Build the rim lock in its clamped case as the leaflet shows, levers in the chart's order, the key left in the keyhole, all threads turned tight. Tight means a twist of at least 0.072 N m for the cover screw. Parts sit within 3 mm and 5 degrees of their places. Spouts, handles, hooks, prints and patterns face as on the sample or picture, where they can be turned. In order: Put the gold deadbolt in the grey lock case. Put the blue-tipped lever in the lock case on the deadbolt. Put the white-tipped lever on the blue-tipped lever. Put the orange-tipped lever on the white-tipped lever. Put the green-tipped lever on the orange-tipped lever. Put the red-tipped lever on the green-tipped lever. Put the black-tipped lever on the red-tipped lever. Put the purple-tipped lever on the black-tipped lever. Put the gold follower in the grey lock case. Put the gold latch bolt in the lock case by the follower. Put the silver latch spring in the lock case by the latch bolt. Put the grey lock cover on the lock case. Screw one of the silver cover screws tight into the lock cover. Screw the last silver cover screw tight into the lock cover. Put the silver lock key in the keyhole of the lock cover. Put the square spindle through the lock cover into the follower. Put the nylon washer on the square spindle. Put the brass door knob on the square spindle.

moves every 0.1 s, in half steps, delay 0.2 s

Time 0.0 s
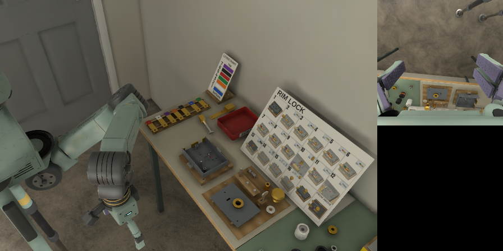C546 R461702359500600500436500577120e456673443

hold
B505499500
B517498500
B532495499
B545493499
B553492499
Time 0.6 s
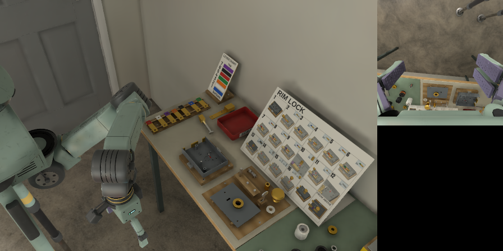C546 R466702362501600501436500577120e462673447

B553493499
B547493499
B537495500
B523497500
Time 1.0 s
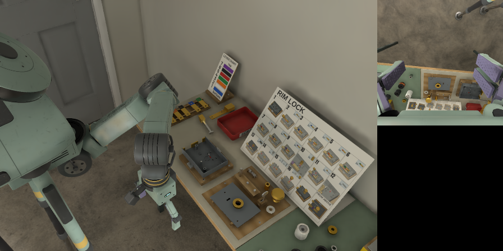C546 R486702374500600500436500577120e481673458

hold
hold
hold
hold
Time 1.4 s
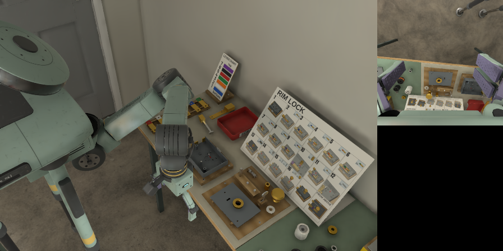C546 R491702377500600500436500577120e487673462

hold
hold
R502502510500498500460
R508506523500494500460
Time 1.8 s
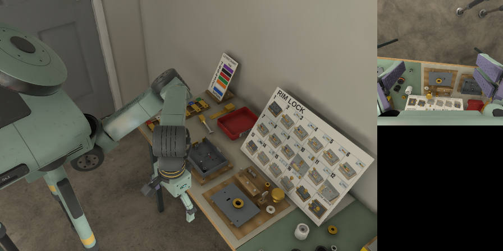C546 R491702377500600500436500577120e486673461

R515512541500490500460
R520518561500486500460
R526524583502480501460
R533530601502474501460
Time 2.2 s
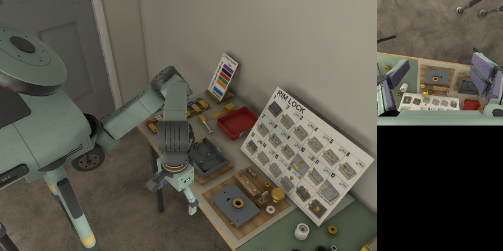C546 R494704386501600500431500572100e485675470

R536532611502472501460
R537532613502472501468
R535532612502472501500
R537534613502472501500
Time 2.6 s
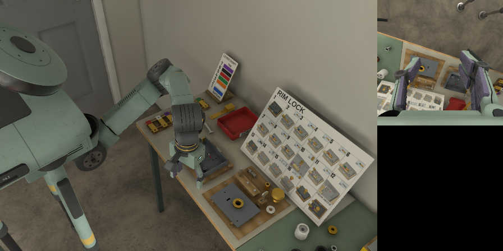C546 R501711410500600501418499557063e478683490

R538534611502472501500e436510569
R537532613504470502500e428498563
R536530615504470500500e438510554
R538534616503472499500e449524548
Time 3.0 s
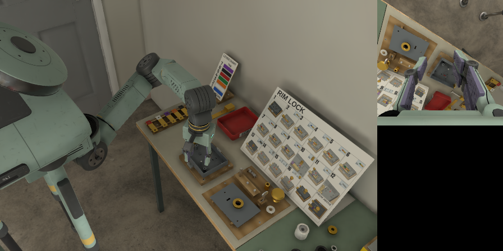C546 R509719434498600502407498537050e465687506

R539536614503472499500e448514541
R539534614503470499500e444494531
R536532611503472499500e453498524
R538532611503472499500
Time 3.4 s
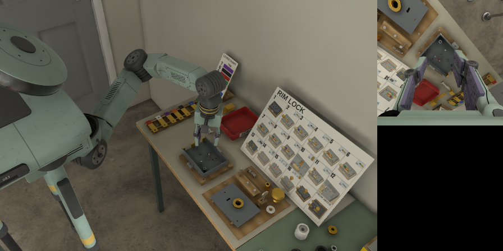C546 R518726460498600502401498516050e453689515

R539534614503472499500
R537532613503472499500
R537532613503472499500
R539534614504472500500
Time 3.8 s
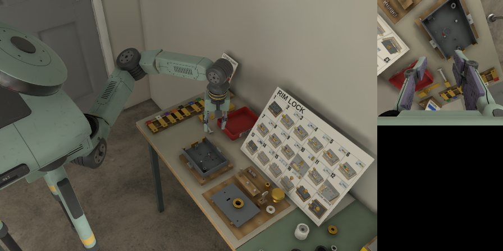C546 R526734485497600503400498494050e447693520

R539534612504472500500
R541534615503470497500
R539534612503472497500
R539532612503472499500
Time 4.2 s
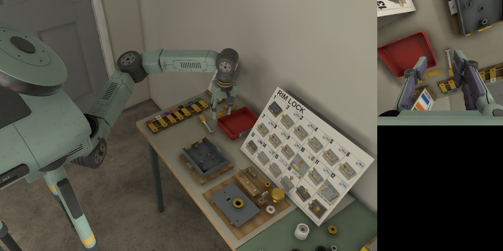C546 R534741511497600504404498472050e448698521

R539532608503472499500
R537532602505474498500
R534536590505478498500
R527538570503482497500
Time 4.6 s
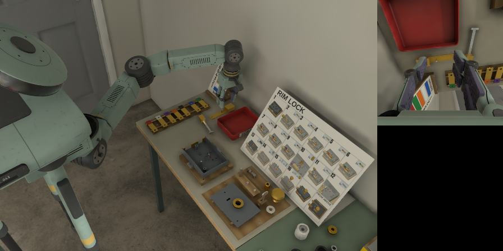C546 R541748535496600504412498453050e456702518

R519542543503488497500
R513544521
R508534506503498499500
R504520500
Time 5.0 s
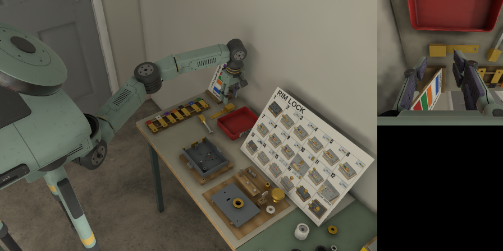C546 R545758546496600505417499445050e462707516

hold
hold
hold
hold
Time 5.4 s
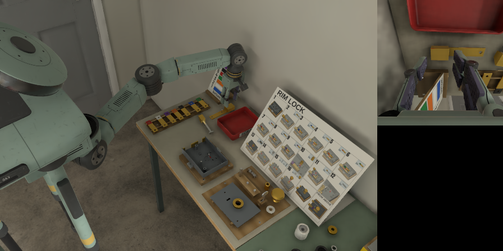C546 R545760546496600506417500444050e462708516

R500506500
R502514501
R503524499500502500500
R503532499
R500532500
R500528500
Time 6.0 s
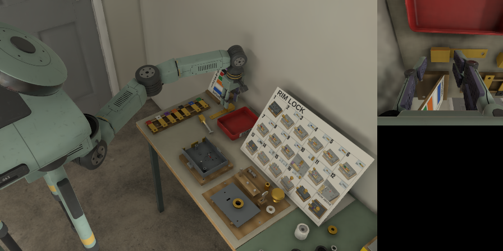C546 R546764546496600506416500445050e462711516

R501518498
R501510498
R500506500
hold
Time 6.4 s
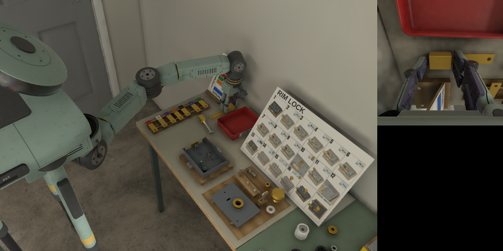C546 R546769546496600506417500445050e461713517

hold
R500498500499500502480
hold
R500500500500500500500
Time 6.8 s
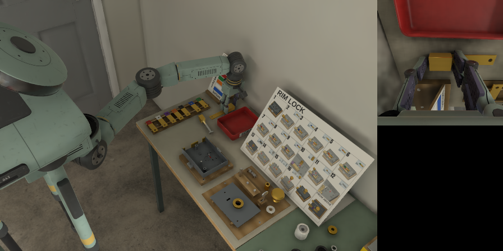C546 R546770546496600506417500445050e462713517

R500500500
hold
hold
hold
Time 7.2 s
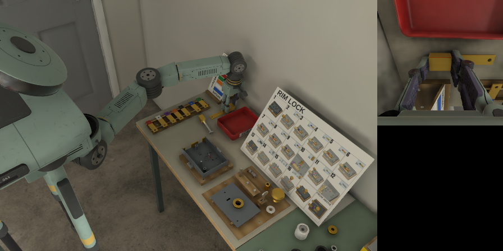C546 R546770546496600506417500445040e462713517

hold
hold
hold
R500490500
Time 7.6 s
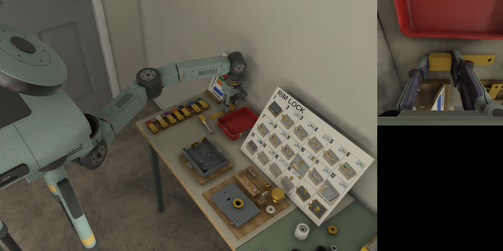C546 R546770546496600506417500445039e462713517

R500476500
R498450499
R496432494500496500500
R482430475500482500500
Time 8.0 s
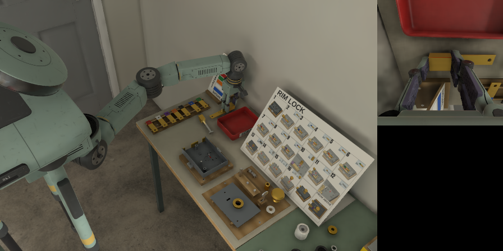C546 R546766546496600506417500445039e462710516

R466440453498468499500
R448458433498452499500
R437474417498440499500
R428480404496432500500
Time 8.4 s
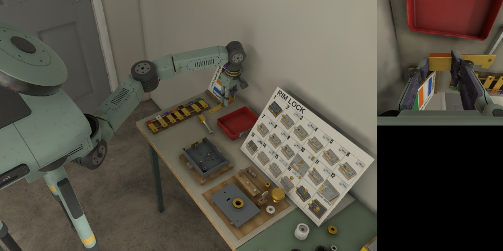C546 R541752539496600505427501431039e453703520

R425482399496430500500
R424480396497428501500
R422480396497428503500
R424480398495428502500
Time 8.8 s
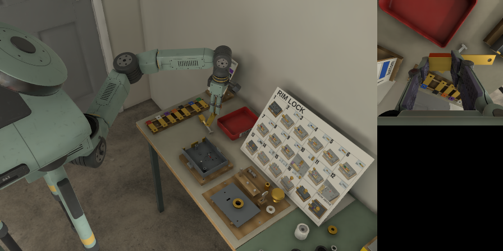C546 R525748518496600503470501405039e436698525

R426482402495430502500
R429482405496432505500
R438488415498440506500
R449510431497450503500e476494501
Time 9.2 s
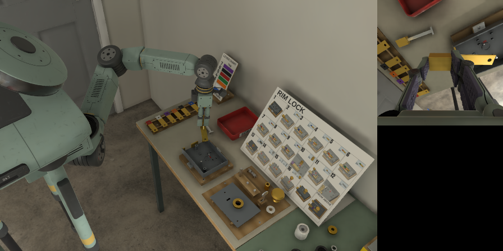C546 R509744496496600499523500403039e425690524

R460532446497462503500e487532514
R476546468497478503500e497542516
R494546489499492502500e504530510
R500536496e501518507
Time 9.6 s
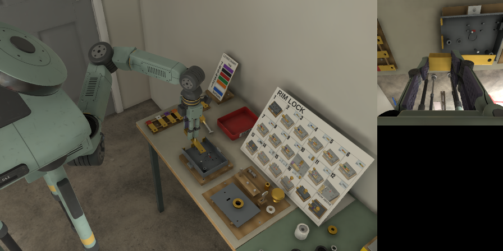C546 R499748483494600496554500416039e421692526

R501522498
R500508500
hold
hold
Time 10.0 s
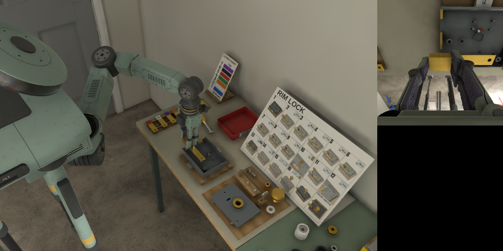C546 R498755482494600496555500417039e422695527

hold
R499502502498500499500
R497506503
R497508503
R499508502
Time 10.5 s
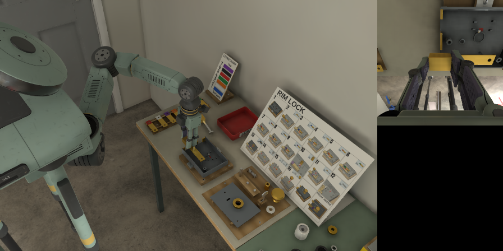C546 R498756482494600495555499417039e421696527

R500508500
R501508498
R500508500
R500510500
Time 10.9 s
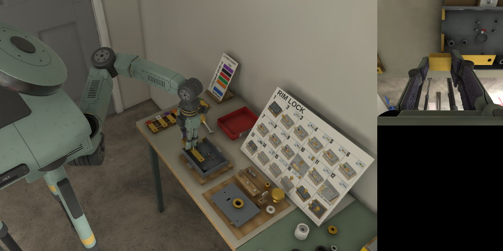C546 R498758482494600495555499417039e421697527

R500510500
R500508500
R500508500
R500508500
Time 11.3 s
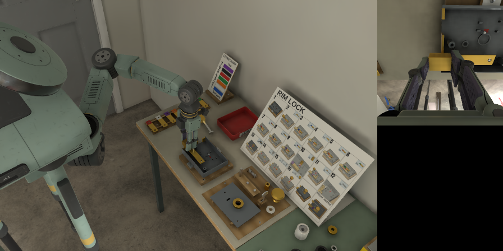C546 R498760482494600495555499417039e421698528

R500508500
R500510500
R500510500
R500508500
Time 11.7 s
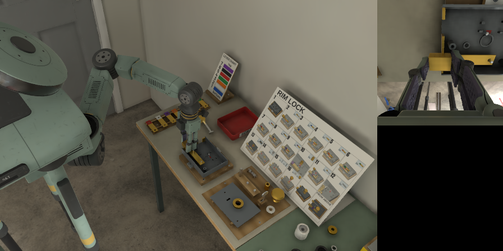C546 R498762482494600495555499417039e422699528

R500506500
R500506500
R500504500
R500498500
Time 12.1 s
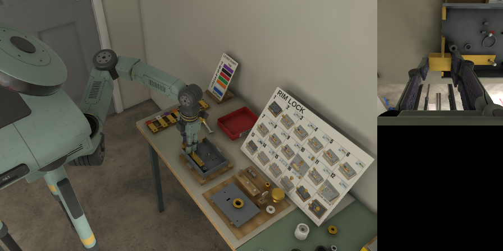C546 R498764482494600495555499417039e422699528

hold
hold
hold
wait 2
R498500499500500500510
